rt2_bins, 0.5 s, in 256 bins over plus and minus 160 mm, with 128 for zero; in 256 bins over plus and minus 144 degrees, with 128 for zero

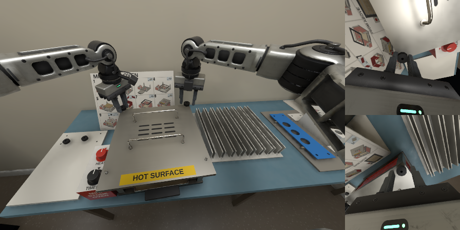R 530 -136 1049, 0 0 -100, -36 -93 0, 43. L 534 145 1044, 1 0 -100, -81 58 -1, 27. Base. Head -8 42. Camera 123 -12 1346, 74 -10 -67, -14 -99 0

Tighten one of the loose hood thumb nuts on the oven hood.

0 128 127 120 128 128 128 155 128 128 124 128 128 128 255 128 128 128 128 128
